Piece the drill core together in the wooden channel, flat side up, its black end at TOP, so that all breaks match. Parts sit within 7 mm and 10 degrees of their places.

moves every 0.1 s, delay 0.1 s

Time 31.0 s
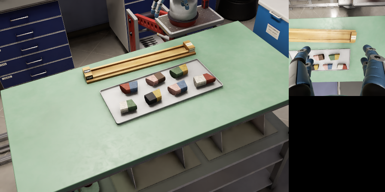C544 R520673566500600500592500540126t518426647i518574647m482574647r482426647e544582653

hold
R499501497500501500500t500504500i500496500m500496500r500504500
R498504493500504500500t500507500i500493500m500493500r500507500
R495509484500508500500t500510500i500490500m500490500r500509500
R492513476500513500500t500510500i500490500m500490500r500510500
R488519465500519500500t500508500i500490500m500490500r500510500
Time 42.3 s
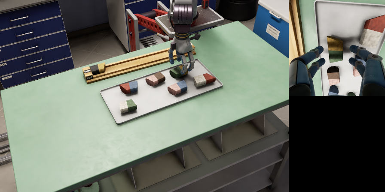C544 R530722529500600500549500413063t518460646i518539646m482539646r482461647e538598599

R499516501t500506500i500494500m500494500r500506500
R500514501t500509500i500491500m500491500r500509500
R500511501t500505500i500495500m500495500r500505500
R500506500t500505500i500495500m500495500r500505500
Rt500504500i500493499m500493499r500507499
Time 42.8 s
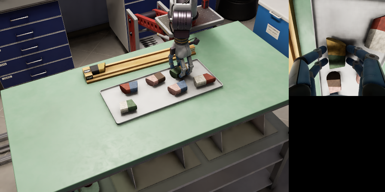C544 R530729529500600500549500413047t518468646i518531647m482532647r482468647e537600596

Rt500517496i500476493m500476493r500525493
Rt500528489i500461483m500461483r500540483
Rt500528489i500461483m500461483r500539482
R500496500t500522492i500468488m500468488r500532487
R500490500t500518494i500472490m500472490r500527490
R500482500t500516495i500475492m500475492r500525492
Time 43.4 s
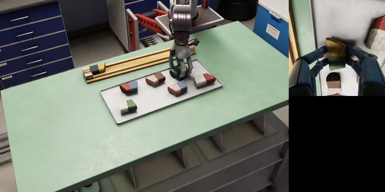C544 R530729529500600500549500413041t518472646i518529646m482529646r482472646e537600596

R500475500500501500500t500515495i500476492m500476492r500523492
R496472501500505500500t500515496i500477493m500477493r500523493
R491471502500510500500r500522493
R484477503500519500500r500523493
R478483504500527500500i500478493
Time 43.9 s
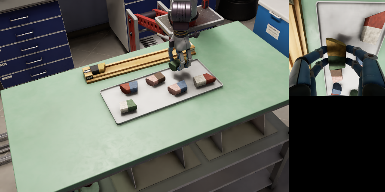C544 R528718530500600500543500410042t518471646i518529646m482529646r482471646e537596602

R472491505500535500500
R468495506500539500500
R466499507501542500500
R465499507501542500500
R466499507500542500500
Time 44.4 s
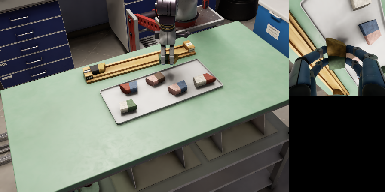C544 R514713532500600500484500401042t518471646i518529646m482529646r482471646e532595606

R466499507500542501500
R466500508500542501500t500515496m500478493r500522493
R466500507500542500500
R466499507500542500500
R466499507501542500500
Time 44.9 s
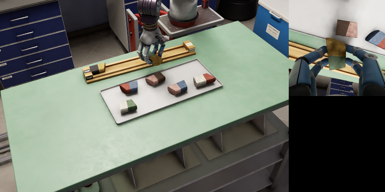C544 R496713535500600500421500439042t518471646i518529646m482529646r482471646e525596606

R466499507501542501500
R466499507500543501500
R466499507500543501500
R466500507500542500500
R466501506500542500500
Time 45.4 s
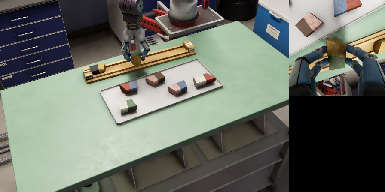C544 R479713537500600500400500510042t518471646i518529646m482529646r482471646e517598606

R466502507500542500500
R466503507500542501500
R466504507500541501500
R470504507500537500500
R475505506500532500500
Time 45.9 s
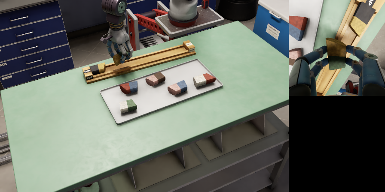C544 R461715540500600500433500574042t518471646i518529646m482529646r482471646e508602605

R482503504501523500500
R488502502500514501500
R494501501500507501500
hold
hold
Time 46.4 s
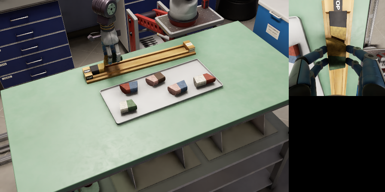C544 R453717542500600500464500593042t518471646i518529646m482529646r482471646e503604604

hold
R500501502
R499505504
R499510504
R500514502
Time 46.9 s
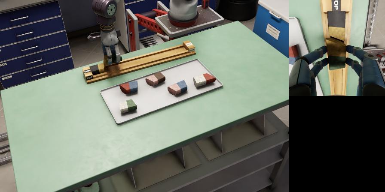C544 R452718543500600500464500593042t518471646i518529646m482529646r482471646e503605604

R501516500
R500516499
R499513499
R498509499
R498505500
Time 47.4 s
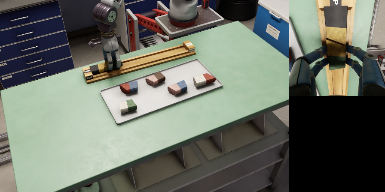C544 R452726542500600500464500593042t518471646i518529646m482529646r482471646e501607602

R499504500t500511497i500483495m500483495r500517495
R499503500t500504499i500494499m500494499r500506499
Rt500499500i500501500m500501500r500500501
R500500500r500499500
Rm500501500
Rt500499500i500501500r500500499
